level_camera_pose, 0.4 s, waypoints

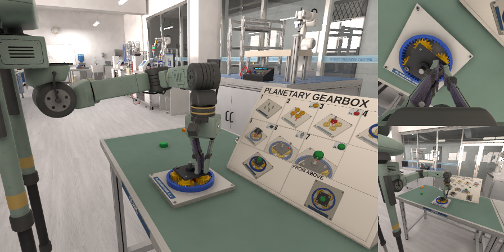R 37 289 613, 1 100 0, 92 -1 -39, 8. Base. Camera 354, 0 27 96, 100 0 0
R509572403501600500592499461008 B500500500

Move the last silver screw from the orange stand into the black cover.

R509573404500600500576500435018
